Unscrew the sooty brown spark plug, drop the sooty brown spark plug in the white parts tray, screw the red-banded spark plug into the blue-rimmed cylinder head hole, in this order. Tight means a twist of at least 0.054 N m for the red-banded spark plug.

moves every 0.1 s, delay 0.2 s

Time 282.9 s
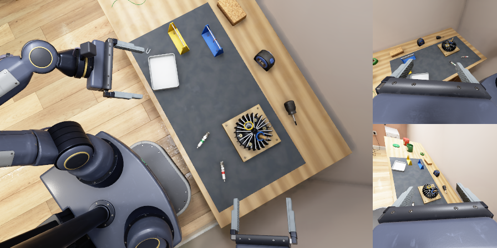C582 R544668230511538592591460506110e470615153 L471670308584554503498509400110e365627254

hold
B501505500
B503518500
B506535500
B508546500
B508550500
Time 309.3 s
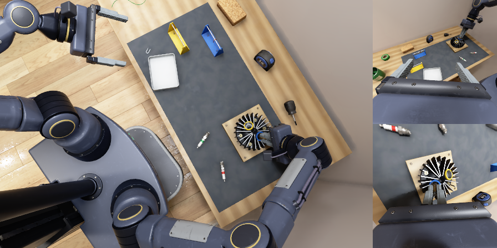C582 R564729273471592527461462584009e532640208 L460670330584554503497509400110e353627276

R498498500519441484500
R498498500519441483500
R498498500519441483500
R498499500519442484500
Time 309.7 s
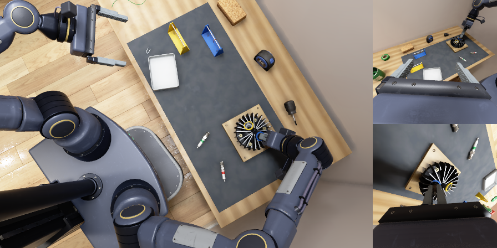C582 R564729273470591528407465514009e535644203 L460670330584554503497509400110e353627276

R498499500519441484500
R498498500519441483500e509517488
R498499500519442484500
R498499500519442484500
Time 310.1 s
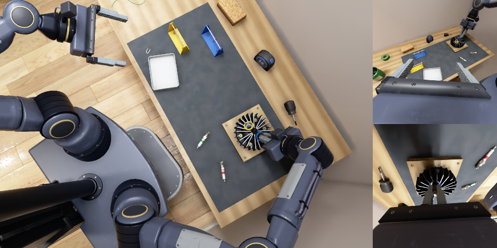C582 R564729273470591527425495434009e537648198 L459670330584554503497509400110e353627276

R498499500520441483500
R498499500520441484500
R498499500519441484500
R498498500518446485514
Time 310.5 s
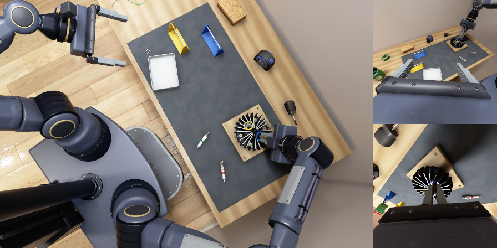C582 R564729273471592527499528404009e540655194 L460670330584554503497509400110e353627276

R498499500512464491510
hold
hold
R499499500498504501500
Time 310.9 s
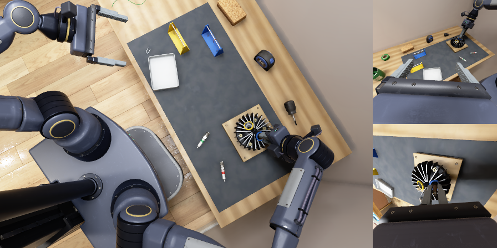C582 R564729273470591527559540430020e543661191 L460670330584554503497509400110e353627276

R499499500492523507500
R499499500485544513500
R499500499481556516500e495487506
R500499499480558517500
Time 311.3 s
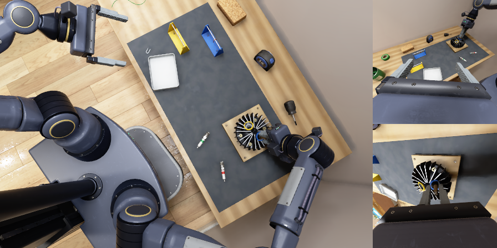C582 R564729273469591527541538417019e543660192 L460670330584554503498509400110e353627276

R499499499481557517500
R500498499481558517500
R499499500481558517500
R499499500480558517500
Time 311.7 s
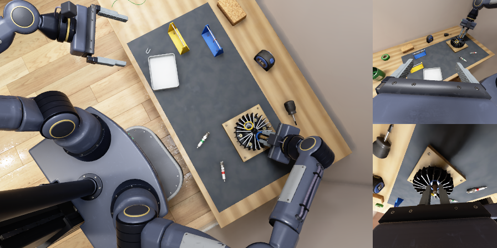C582 R564729273469591527459513410019e540654195 L460670330584554503498509400110e353627276

R499499500480557517500
R499499499480557517500
R499499499481557517500
R499499499481557516500
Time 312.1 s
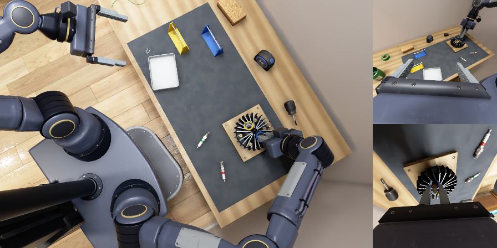C582 R564729273469591527407477472019e537648200 L459670330584554503498509400110e353627276

R499499499481558517500
R499499500481557517500
R499499500481557517500
R499499500480557517500
